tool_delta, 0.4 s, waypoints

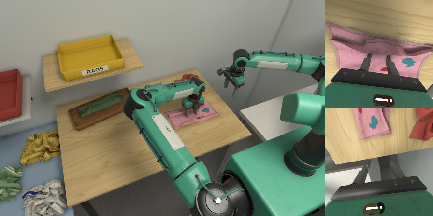R 374 802 852, 0 100 1, -39 -1 92, 68. L 166 907 774, 0 100 -1, 93 0 35, 44. Base. Camera 921, 0 74 67, 100 -1 0

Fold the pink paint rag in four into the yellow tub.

R500500500 L499500503500500500497 B500500500
